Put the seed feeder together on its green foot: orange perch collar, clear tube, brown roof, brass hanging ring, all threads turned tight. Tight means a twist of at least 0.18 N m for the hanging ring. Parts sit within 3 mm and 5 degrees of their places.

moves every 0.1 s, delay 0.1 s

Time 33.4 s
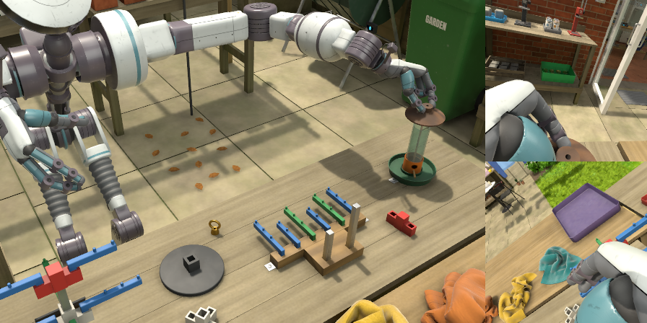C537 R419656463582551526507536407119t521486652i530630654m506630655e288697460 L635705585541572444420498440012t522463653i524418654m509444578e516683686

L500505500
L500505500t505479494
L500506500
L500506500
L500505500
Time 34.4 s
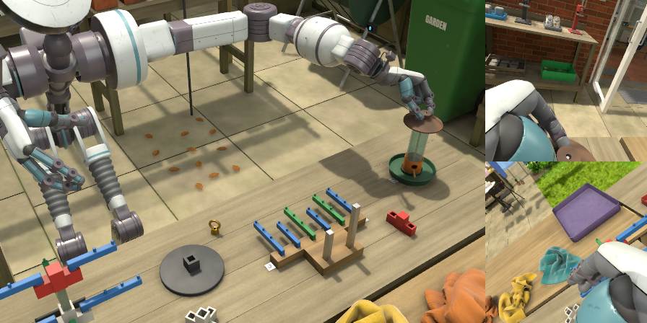C537 R419656463582551526507536407119t521486652i530630654m506630655e288697460 L635711585541572444420498440012t524463653i524418654m509444578e516684686

L500505500
L500505500t502479494
L500504500
hold
L500502500
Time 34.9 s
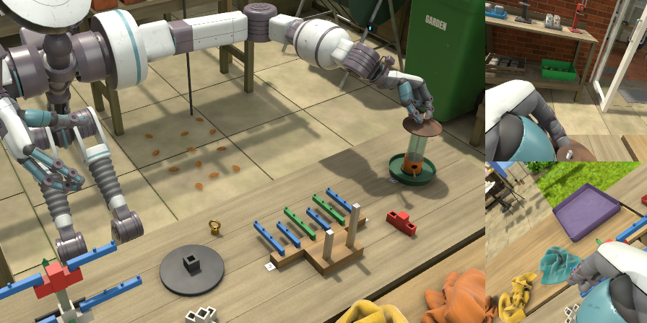C537 R419656463582551526507536407119t521486652i530630654m506630655e288697460 L635714585541572444420499440012t523464653i524418654m509444578e516684686

hold
hold
L500501500t501489497i501511497
Lt500499500i500501500
Lt500501500i500499500
L501500500
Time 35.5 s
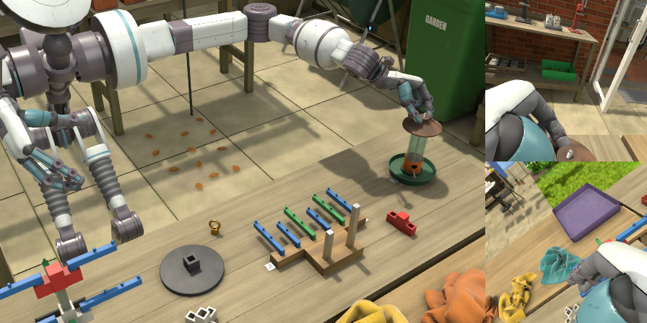C537 R419656463582551526507536407119t521486652i530630654m506630655e288697460 L635714585541572444420499440014t523465653i524417654m509444578e515685686

Lt500501500i500499500
L500499500
L497494504t500505500i499495500m500500501
L493487509t499510500i498491500m500501506
L488477515t499508500m500500507
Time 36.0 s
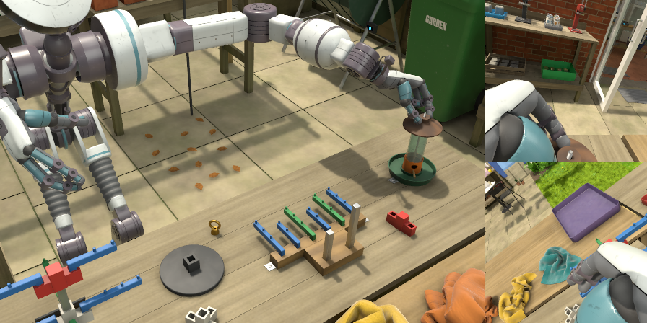C537 R419656463582551526507536407119t521486652i530630654m506630655e288697460 L635712586541572444420498440020t523469653i524413655m509444579e514686688

L485470519i499497500m500500507
L484469520m500500507e490509515
L485472519m500501506e491507513
L489478515m500501505e492506511
L493485510
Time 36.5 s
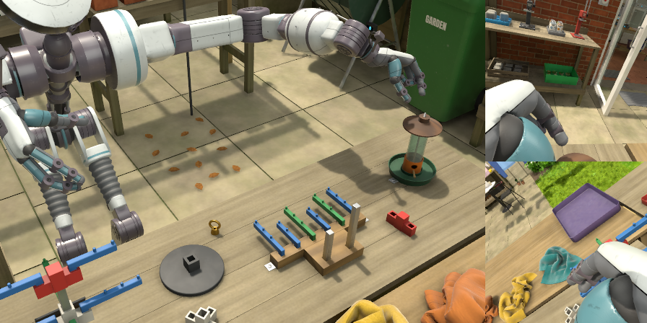C537 R419656463582551526507536407119t521486652i530630654m506630655e288697459 L627697596541571444420498440028t522475653i522408655m509445591e509691695

L497493506
L499497502
hold
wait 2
Lt499504501i500495502m499500506
Lt499516502i503485502m499498525
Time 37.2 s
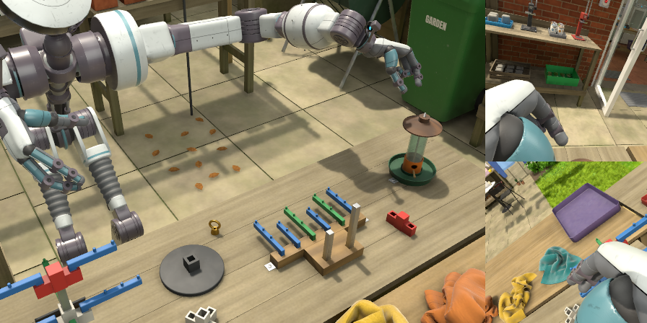C537 R419656463582551526507536407119t521486652i530630654m506630655e288697459 L625694598541572444420498440028t522475653i522408655m509446593e509691696

Lt500528501i507473501m497465553
Lt500532498i507470498m500437553
Lt500523497i507479497m501437532
Li506490497m503460508
Lm502479500
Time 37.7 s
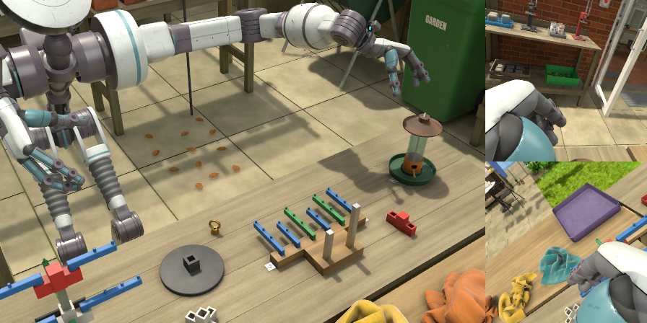C537 R419656463582551526507536407119t521486652i530630654m506630655e288697459 L625694598541572444420498440113t521512652i531372654m508384655e509691696

Li502499500
L499501499t500499500i500505501m500503499
L494503496501503499500t500495501i500509501m500510499
L487505492502506499500t500492501i500511501m500511500
L478508487503510498500t500491501i500510500m500510500
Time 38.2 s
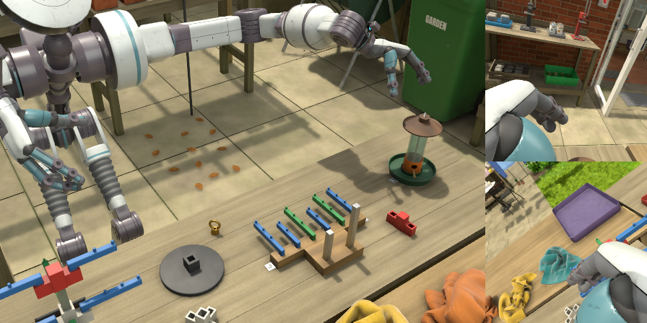C537 R419656463582551526507536407119t521486652i530630654m506630655e288697459 L623695597540572443419500442111t521510653i534378655m509379654e508692697

L471511483505513497500t500490500i500510500m500510500
L466514480506516497500t500490500i500511500m500511500
L463514478506517497500t500489500i500511500m500511500e490507511
L462515478506517497500t500489500i500511500m500511500e490506511
L462515477506518497500t500489500i500510500m500511500e491505510
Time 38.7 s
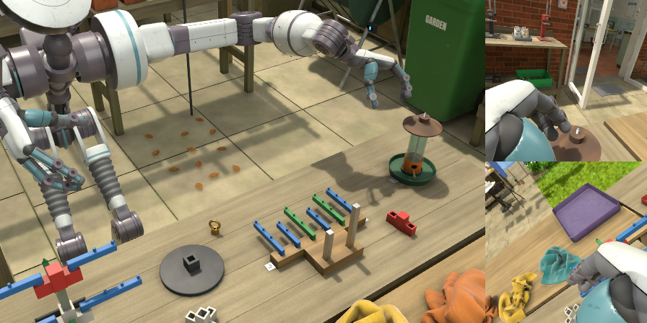C537 R419656463582551526507536407119t521486652i530630654m506630655e288697459 L606702587529576442407510466078t521494653i534395655m509395654e503697703

L463515477506518497500t500489500i500510500m500511500
L463514477507518496500t500489500i500511500m500511500
L462515477507518497500t500490500i500511500m500511500
L462515477506518497500t500490500i500506500m500505500e495500506
L462514477506518497500t500490500i500505500m500505500e497497504
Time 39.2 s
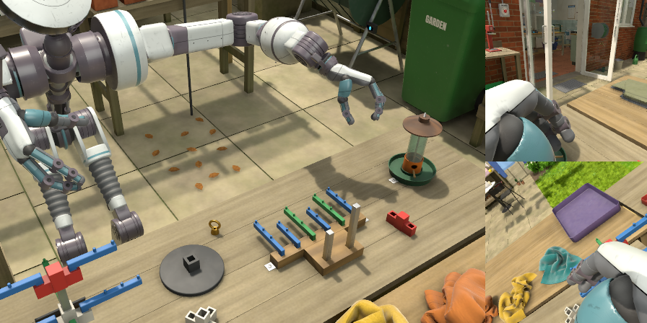C537 R419656463582551526507536407119t521486652i530630654m506630655e288697459 L585710574517582445402519499044t521477653i534412655m509413654e500699706

L462515477506518497500t501500500i500502500m500501500e499496502
L462515476506517497500t501494499i500507499m500506499
L463515476507517497500t500499500i500502500m500502500
L463514476507518497500t500496500
L462515477506518497500t500497500i500501500m500501500
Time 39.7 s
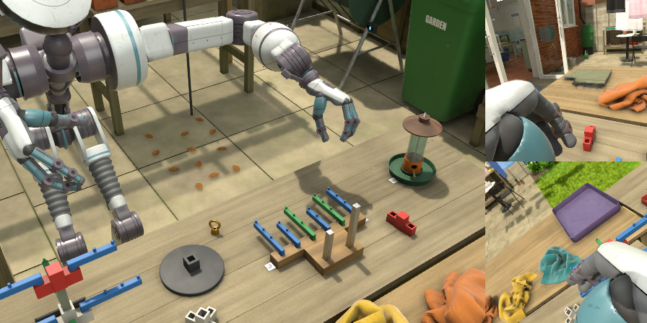C537 R419656463582551526507536407119t521486652i530630654m506630655e288697459 L564718561506588453409524533032t522470653i534418655m509418654e501697705

L462514477506517497500t501489498i499505499m500505499
L462514477507517497500t499499500i500499500m500499500e510489490
L462515476507518497500e512487487
L462515476506518497500t499504501e512488487
L462515476506517497500
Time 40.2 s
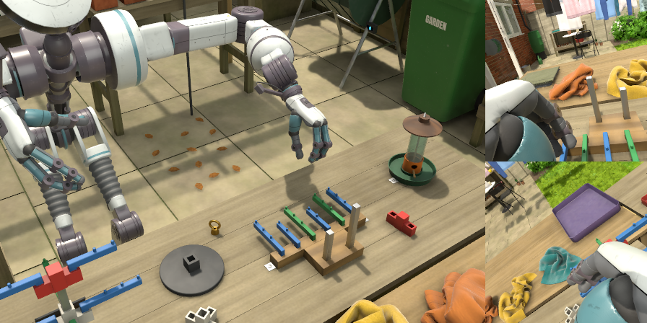C537 R419656463582551526507536407119t521486652i530630654m506630655e288697460 L542727549499593464427523564029t521466653i533417655m509417654e506691699

L462514476507517497500
L462515476507517497500
L461515476506517497500
L461515477506517497500
L462514477507517497500
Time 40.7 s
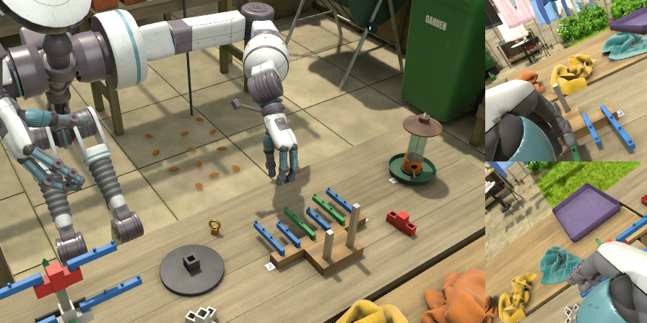C537 R419656463582551526507536407119t521486652i530630654m506630655e288697460 L521735536496597477452518586030t521467653i534417655m509417654e516684686

L462514476507517497500
L461514476506517497500
Re500499500 L461515476507517497500e517485457
L462515476507517497500
L465514478506516497500
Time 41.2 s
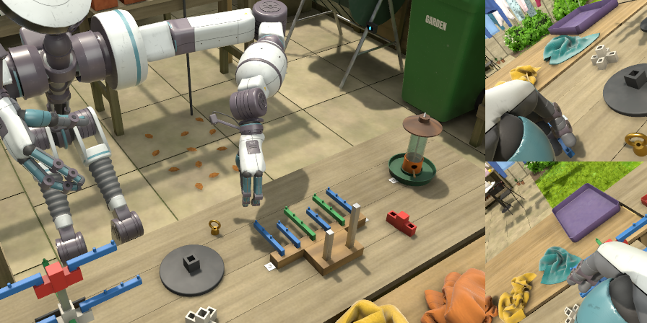C537 R419656463582551526507536407119t521486652i530630654m506630655e288697459 L500744524497600492483508598030t521467653i534417655m509417654e525675663

L469511481504514497500
L477508486503510498500
L485505491503507499500
L493503496
hold
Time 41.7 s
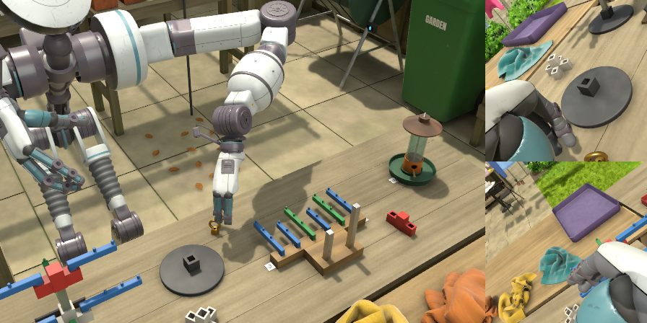C537 R419656463582551526507536407119t521486652i530630654m506630655e288697460 L487749516501600500504500600030t521467653i534417655m509417654e529670648

hold
hold
L496508500500501500500
L492516500500503500500t500498500i500502500m500501500
L490523500500504500500t500494500i500505500m500504500e502508492
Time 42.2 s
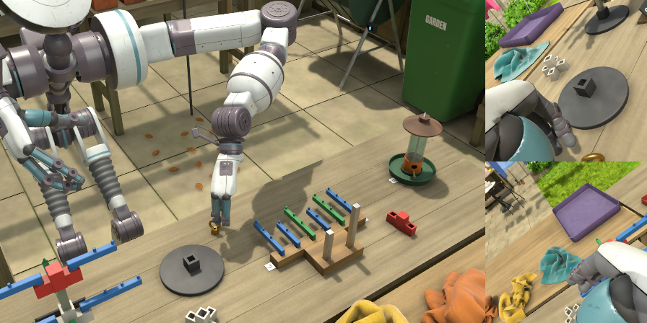C537 R419656463582551526507536407119t521486652i530630654m506630655e288697460 L486751516501600500505500600030t521467653i534417655m509417654e529670646

L490526499500504500500i500505500e503510491
L491524500500503501500t500495500i500505500m500504500
L493517500499502501500t500496500i500505500m500504500
L496509500t500496500i500505500m500504500
Lt500496500i500506500m500504500
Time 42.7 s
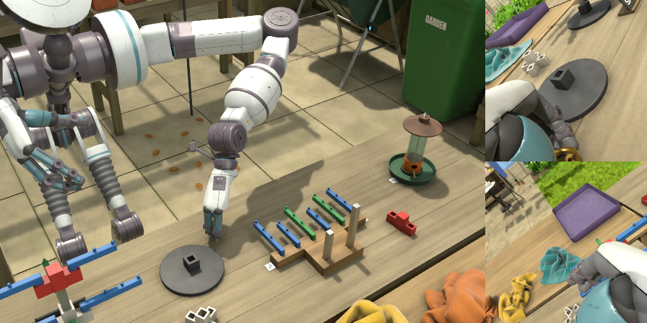C537 R419656463582551526507536407119t521486652i530630654m506630655e288697459 L481762516500600499511501599016t521460653i534424655m509423654e530674643

Lt500501500i500506500m500504500
Li500501500m500504501
Li500499499m500504500
Lm500505500
Lt500498500i500502500m500501500
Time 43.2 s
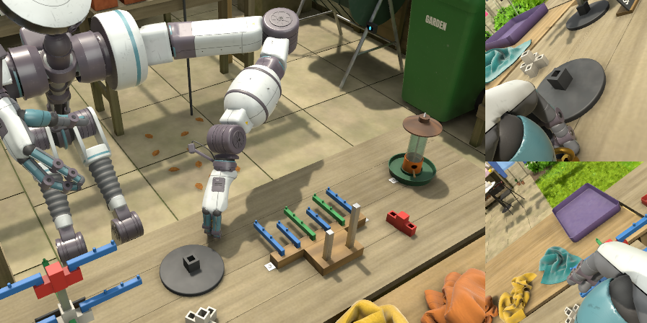C537 R419656463582551526507536407119t521486652i530630654m506630655e288697459 L481763516500600499511501599013t521461653i534427655m509428655e530674643

Lt500494499i499504500m500501499
Lt501490498i499505499m500502498
Lt500492498m500503498
Lm500505498
Lt500492498
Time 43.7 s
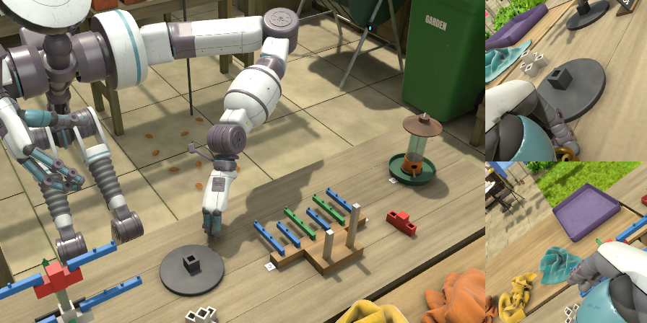C537 R419656463582551526507536407119t521486652i530630654m506630655e288697459 L481763516500600499511501599010t521459653i534429655m509428655e530674643

hold
L500499500
L500492500500497500500
L501482500500494500500
L503472501500490500500
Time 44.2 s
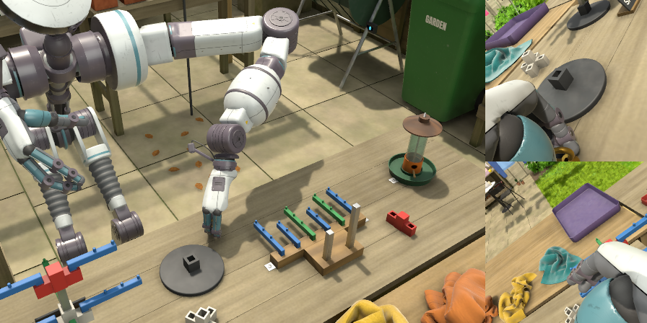C537 R419656463582551526507536407119t521486652i530630654m506630655e288697459 L481760516500600499508501600010t521459653i534429655m509428655e530673644

L507465503501486500500t501492498i499504499
L513462506501484500500t501491497m499506497
L519462508500482499500t501490497i499505498m499506497
L525465510500481499500e497499521
L529469512500481500500
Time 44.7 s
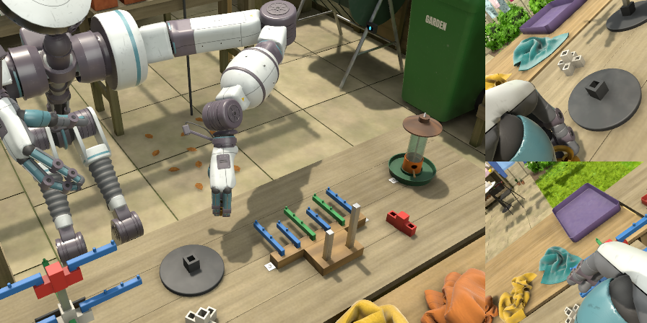C537 R419656463582551526507536407119t521486652i530630654m506630655e288697460 L488741519500600499479501598008t521458653i533430654m509428655e528670652

L533473514501481500500
L536475515501481500500
L539478516500481499500
L541480517500482499500
L544482519501482499500
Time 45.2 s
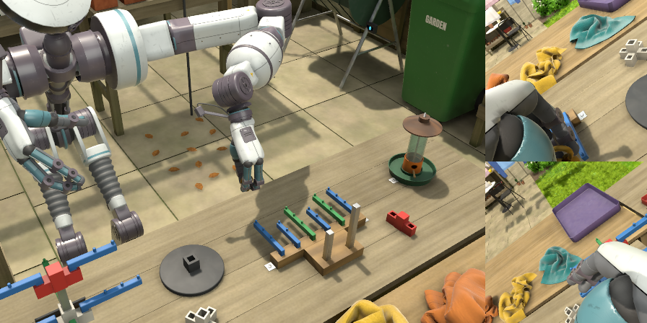C537 R419656463582551526507536407119t521486652i530630654m506630655e287697460 L507727527500600498446501584008t521458653i533430654m509429655e525671664

L546484520501481500500
L548486520500481500500
L550487520500481499500
L550488521501482499500
L549488521501482499500e498506507
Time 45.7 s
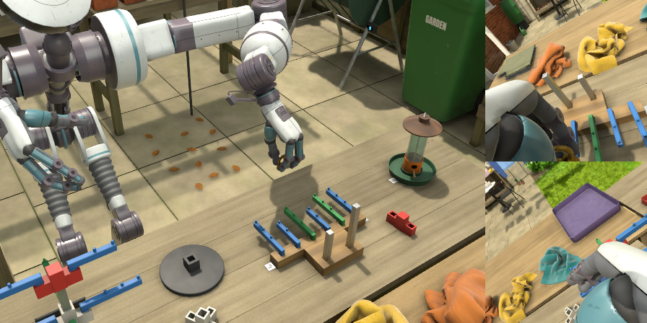C537 R419656463582551526507536407119t521486652i530630654m506630655e287697460 L532719538500600498420501560008t521458653i533430654m509429655e522673672

L550489521501482499500
L550489521501482499500
L550488521501482499500
L550489521501482499500
L550489521501482499500
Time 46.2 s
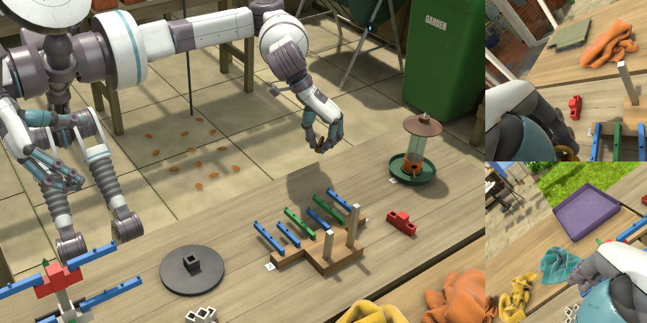C537 R419656463582551526507536407119t521486652i530630654m506630655e288697459 L559712550500600499405500530008t521458653i533430654m509429655e522674674

L550489521501482499500
L550489520500481499500
L550488520501481499500
L550488521501482499500e505495488
L551488521501482498500
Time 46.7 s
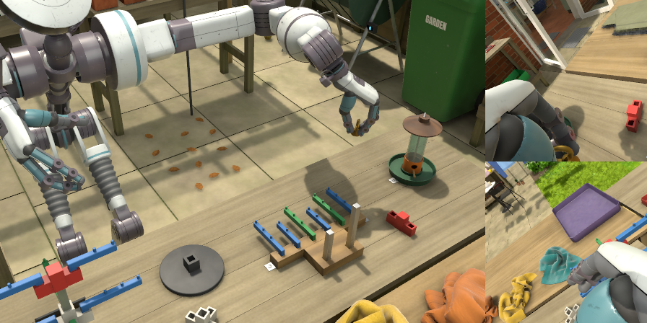C537 R419656463582551526507536407119t521486652i530630654m506630655e288697459 L586706561499600499400499496008t521458653i533430654m509429655e523671669

L551490521501482499500
L550488521501482499500
L550489521501482499500
L550489521501482498500
L550491521501482498500e506490472
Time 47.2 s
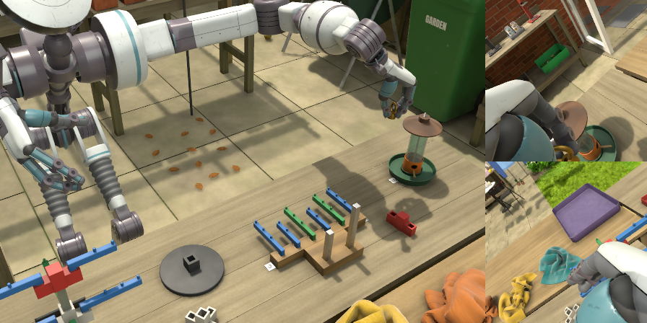C537 R419656463582551526507536407119t521486652i530630654m506630655e288697459 L613700573499600498407499463008t521458653i533430654m509429655e526665659

L549495520501482498500
L543503517501485499500
L534507513501488498500i500503499m500507497
L521512509501492498500
L511514505
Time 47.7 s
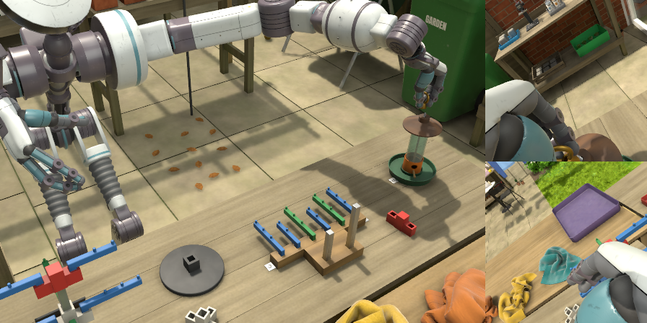C537 R419656463582551526507536407119t521486652i530630654m506630655e288697460 L634700582500600499421499439008t521458653i534430654m509429655e528661644

L505510502t500492498m500506497
Lt500494498i499502499
Li499502500
hold
L500500500501499500500m499505497
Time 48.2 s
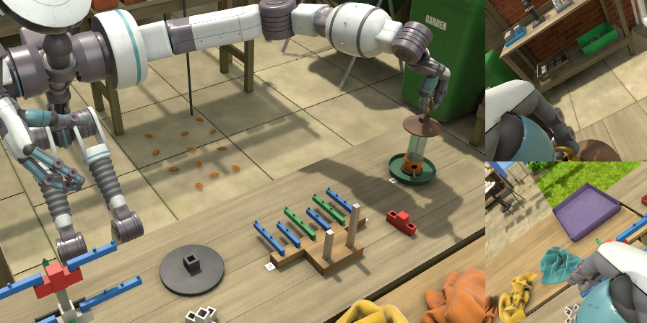C537 R419656463582551526507536407119t521486652i530630654m506630655e288697460 L636703583501600499422500438009t521458653i534430654m509429655e528662644

L499501499506499499500
L499502497510500498500
L499502497509500498500
hold
L500502501
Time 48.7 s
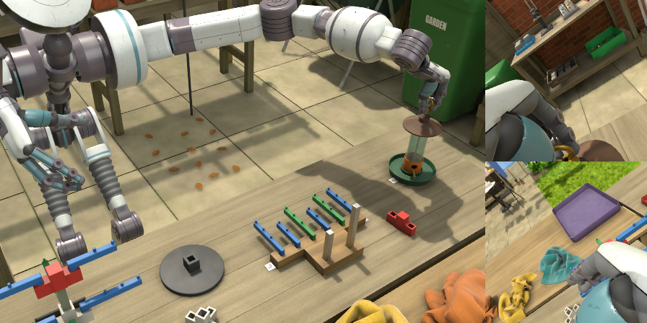C537 R419656463582551526507536407119t521486652i530630654m506630655e288697460 L636704583503599510422509437009t521458653i534430655m509429654e529661640

L500505502
L500506501
L500506500
L500506499
L500505500
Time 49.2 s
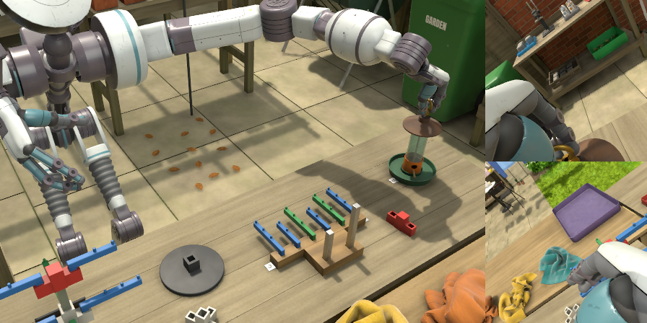C537 R419656463582551526507536407119t521486652i530630654m506630655e288697460 L636706583503599510423509437009t521458653i534430655m509429654e529662640

L500503500
hold
L500502500
Lt500492498i499503499
Lt500491498m500506498
Lt500490497i499504498
L500502500500501501500t500488496i499505498m500508497
L500502500500504501500t502477492i498510496m499513494
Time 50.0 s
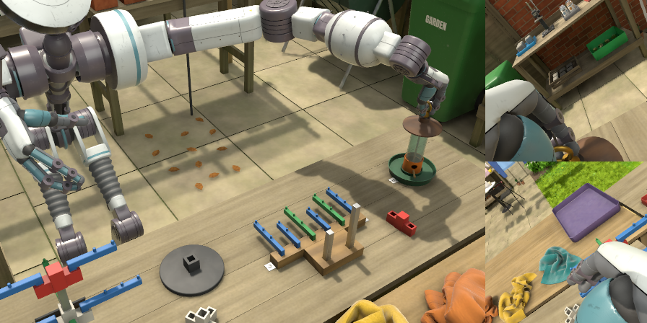C537 R419656463582551526507536407119t521486652i530630654m506630655e288697460 L636707583503599510422509438008t521457653i533430654m509429654e529662640

L500502500500509500500t503468487i497515494m499517491
L500503500499522500500
L500503500499535501500t502474490i498512495m499515493
L500504501499544501500t501490497i499504498m499506497
L500504501499547501500t501501500i500499500m499500500
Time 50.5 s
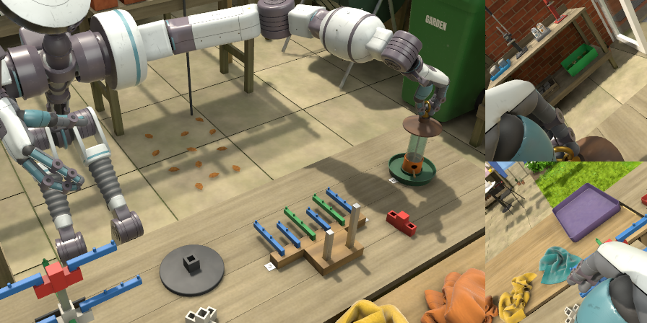C537 R418656463582551526507536407119t521486652i530630654m506630655e288697460 L636707583506599509404509472006t521456652i534432654m510428655e526666657

L500504500498533500500i500498500
L500503500498514500500t500501500m500499500
Li499499500m500499500
L501502499500501501500t500502500i499497500m500497500
L502501499500500503500t500507500i500491500m500492500
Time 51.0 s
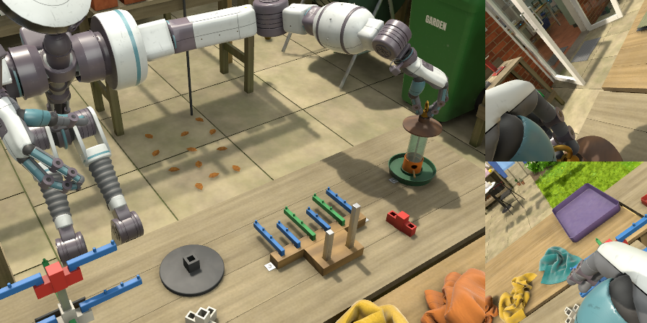C537 R419656463582551526507536407119t521486652i530630654m506630655e288697460 L636707583509599505401509511011t521459653i533428654m509427654e524670666

L503499500499500505500t500512500i500487500m500487500
L504497500499500510500t500511500m500491500e505494482
L505496500499500514500t500504500i500495500m500496500
L506496499499499516500t500499500
L507495499499499515500
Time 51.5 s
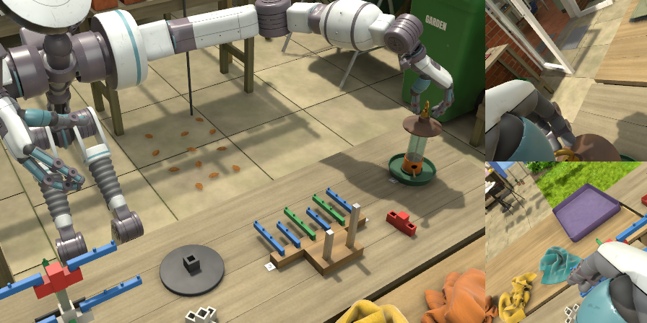C537 R419656463582551526507536407119t521486652i530630654m506630655e288697459 L637707583492600504401491511035t521470653i533416654m509415654e527665654

L507496502499500512500
L507497507500499509500
L509498511500498505500
L514499512
L518500506500498500500
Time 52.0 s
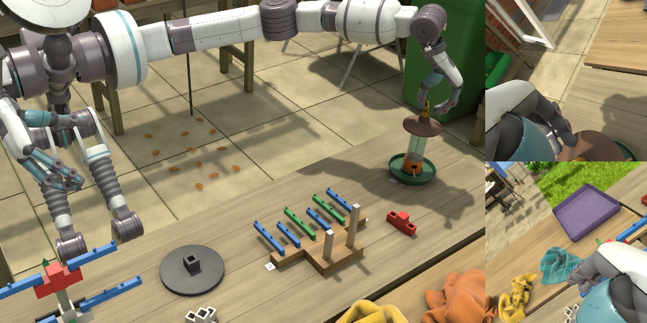C537 R419656463582551526507536407119t521486652i530630654m506630655e288697459 L641705586474596502404474509034t522469653i533416654m509415654e529661639

L521499498501498499500i500500501
L517499487501498499500t500496500
L508500477501498499500
L499500475501498499500t503496500
L489500483501497499500
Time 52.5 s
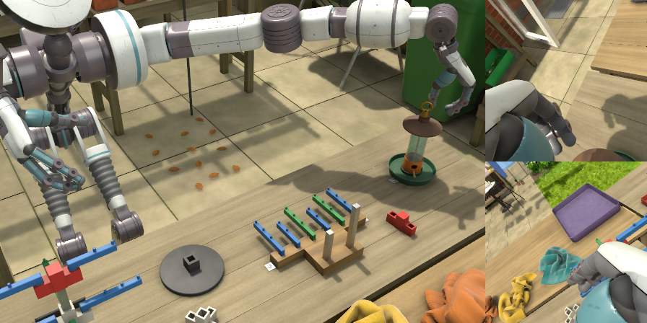C537 R419656463582551526507536407119t521486652i530630654m506630655e288697459 L648705581474596501404474506032t519467653i533415655m509415654e529661617

L482500492t503500500
L479500505499498500500
L480501515499498500500t501504501
L489501522499497500500t500505501
L502501525500497501500t498505501
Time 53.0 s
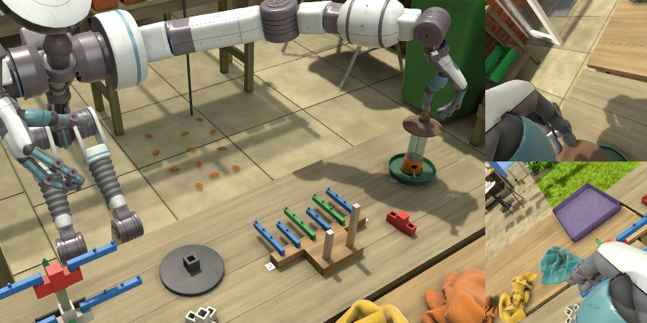C537 R419656463582551526507536407119t521486652i530630654m506630655e288697460 L639705582475597501403475502029t525465653i533416655m509415654e529661641

L516500519500498501500t497504501
L525500507500498500500t496502500
L523499493500497500500t496498499
L516499480t498496499
L502500475501498499500t501495499
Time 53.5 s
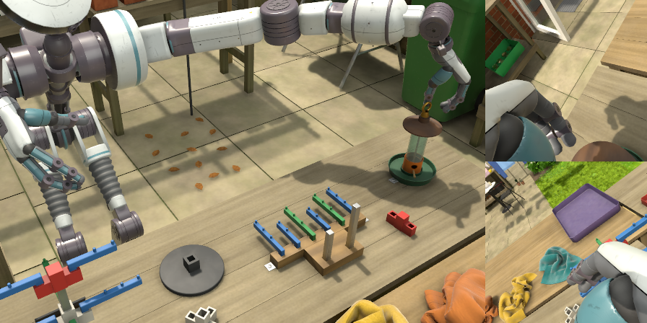C537 R419656463582551526507536407119t521486652i530630654m506630655e288697459 L647705586473596498404473497036t519472654i533416655m509415654e529660619

L489500476501497499500
L480499491t504499500
L475500504500498500500
L480501516499497500500t502504501
L490501523499497500500t501505501
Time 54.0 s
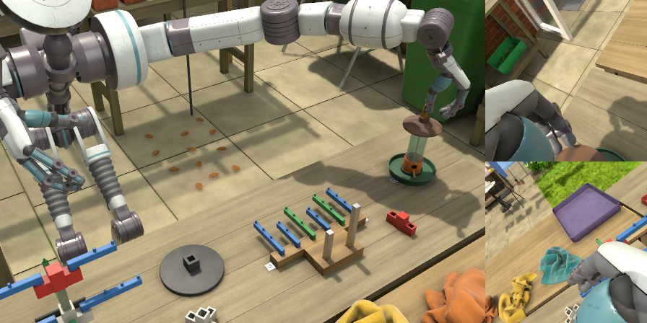C537 R419656463582551526507536407119t521486652i530630654m506630655e288697460 L640705580475597499404475493029t523465652i533416655m509415654e529659638

L505501524500497501500t499505501
L518500519500498501500t497503501
L523500506500498501500
L523499493500498500500t497497499
L514499481500498499500t499495499
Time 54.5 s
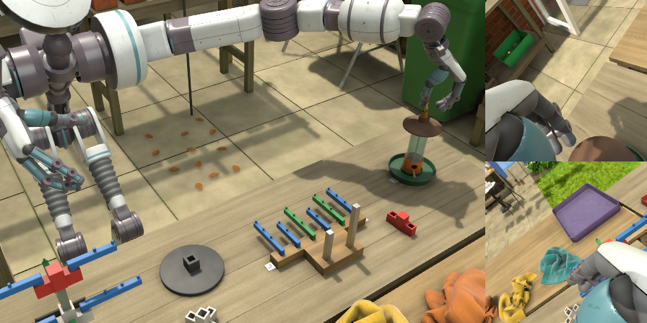C537 R419656463582551526507536407119t521486652i530630654m506630655e288697459 L646705588474596496404473488038t520474654i533416655m509415654e529660627

L502500474501497499500t501494499
L490500478t503496499
L480500488500498500500t504499500
L476500502500497500500t503502500e500502552
L479500515500497500500t503504501e498505550
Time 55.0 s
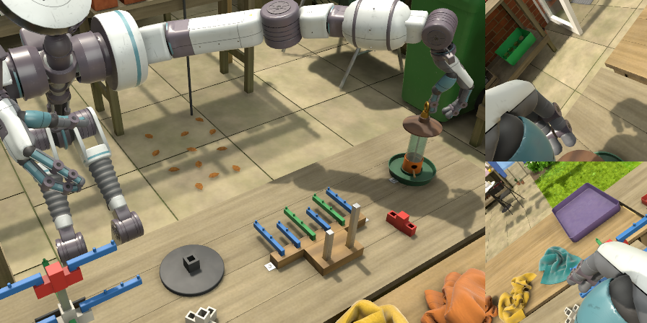C537 R419656463582551526507536407119t521486652i530630654m506630655e288697460 L643705580474597496405474484027t521463652i533416655m509415654e529659633

L489500522500498500500t500505501
L503500524499498501500t498505501
L516500519500497501500t497504501
L525500507500497500500t496500500
L523500493500498500500
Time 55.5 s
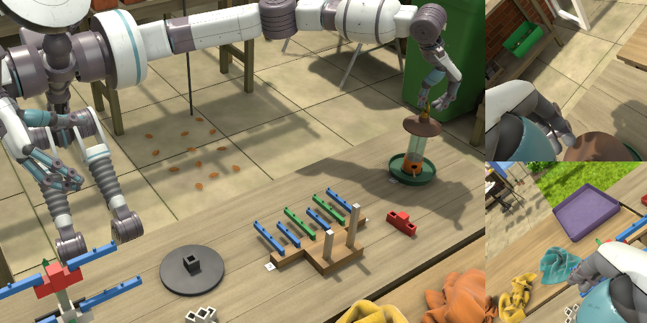C537 R418656463582551526507536407119t521486652i530630654m506630655e288697460 L643705589474597494406474479038t522473654i533416655m509415654e529660634

L514500480500498500500t499495499
L502500474501498499500t502495499
L488500477501498499500t504496500
L479500489500497499500
L476499506500497500500t503502501
